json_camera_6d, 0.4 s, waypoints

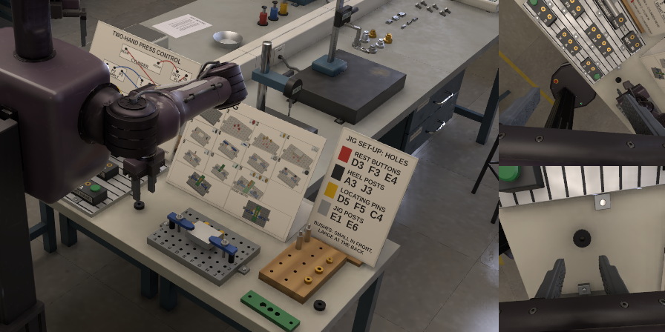R -286 70 1987, -8 82 56, 63 -39 67, 44. L -480 -317 1841, -8 82 57, 99 -1 16, 110. Base. Camera 1274, 8 -82 -57
{"right": {"position": [-0.286, 0.070, 1.987], "rotation": [-0.773, -0.409, 0.485, 0.629, -0.392, 0.671], "gripper": 0.044}, "left": {"position": [-0.480, -0.317, 1.841], "rotation": [-0.140, -0.572, 0.808, 0.987, -0.012, 0.162], "gripper": 0.110}, "base": [0.000, 0.000, 0.000]}

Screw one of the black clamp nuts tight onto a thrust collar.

{"right": {"position": [-0.304, 0.076, 2.010], "rotation": [-0.800, -0.393, 0.453, 0.594, -0.415, 0.689], "gripper": 0.044}, "left": {"position": [-0.480, -0.317, 1.842], "rotation": [-0.140, -0.571, 0.809, 0.987, -0.013, 0.162], "gripper": 0.110}, "base": [0.000, 0.000, 0.000]}
